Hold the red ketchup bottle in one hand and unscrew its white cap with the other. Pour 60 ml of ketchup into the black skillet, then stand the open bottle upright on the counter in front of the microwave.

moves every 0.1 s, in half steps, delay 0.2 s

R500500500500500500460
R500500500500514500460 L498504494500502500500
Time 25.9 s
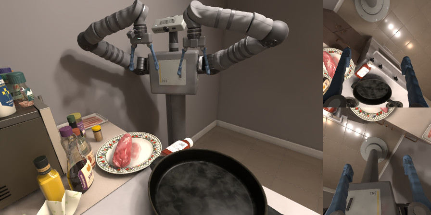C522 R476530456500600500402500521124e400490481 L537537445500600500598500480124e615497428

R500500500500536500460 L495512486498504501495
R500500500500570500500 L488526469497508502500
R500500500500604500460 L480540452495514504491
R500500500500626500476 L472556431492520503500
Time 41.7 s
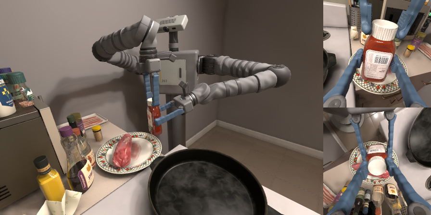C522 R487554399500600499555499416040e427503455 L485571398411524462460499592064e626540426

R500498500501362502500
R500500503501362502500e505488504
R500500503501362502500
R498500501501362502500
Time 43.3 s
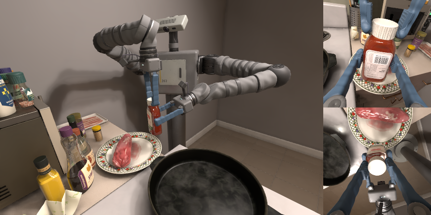C522 R487554399500600500449500586040e429493459 L485571398411525461460500592064e625540425

R500498500500404500500
R500492500500438500500
R500488500
hold
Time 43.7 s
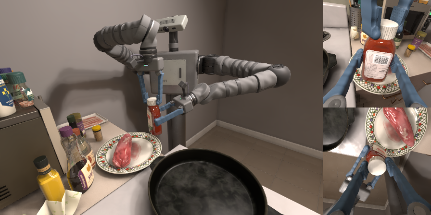C522 R487553399500600500406500535040e430492459 L485571398411525461460500592064e626540426

R500494500
hold
hold
hold
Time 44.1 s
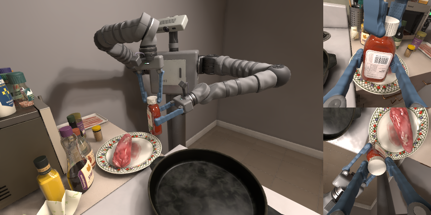C522 R487552399500600500402500522040e431491460 L485571398411525461460500592064e626540426

R500492500500508500500
R500484500500516500500
R499470498500530500500 L503498498
R496460498500540500500e508488504 L507498493500498500500
R489458491500538500500 L518500477499494498500
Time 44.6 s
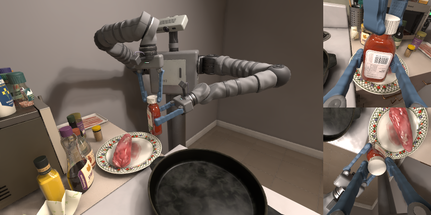C522 R487551399500600500403500525040e431491460 L485571398411525461460500592064e626540426

R479464485500530500500 L531500458498488497500
R469474478500520500500 L550500429495482496500
R464484474 L566500408495478496500
R474502474 L578502389494474495500
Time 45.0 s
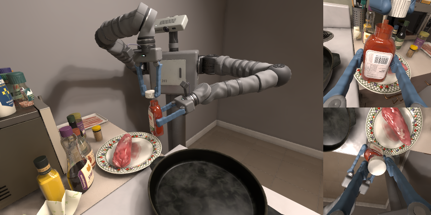C522 R486545397500600500410500544040e432489461 L488571395412525459458501591064e627540426

R492520476498504501500 L585502382494472495500
R525550484498508501500 L589502377493470493500
R555572490498510501500 L590500376493468493500
R578590498500512500500 L590500376493468493500
